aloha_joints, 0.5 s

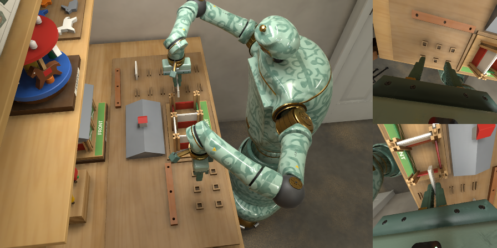R joints 123 26 -94 99 -106 114 -55, 472 -89 202, -1 0 -100, 100 0 -1, 7. L joints 136 66 -107 111 150 -123 87, 441 338 204, 1 0 -100, -1 -100 0, 46. Torso joints 259. Base. Camera 540 874 1193, -7 -60 -80, -99 11 0
[2.378, 1.153, -1.872, 1.940, 2.626, -2.144, 1.511, 0.42, 2.155, 0.459, -1.644, 1.729, -1.856, 1.982, -0.954, 0.06, 0.259, 0.000, 0.000, 0.000]

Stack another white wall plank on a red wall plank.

[2.378, 1.155, -1.872, 1.940, 2.626, -2.144, 1.509, 0.42, 2.123, 0.263, -1.653, 1.514, -1.864, 1.953, -0.962, 0.00, 0.259, 0.000, 0.000, 0.000]
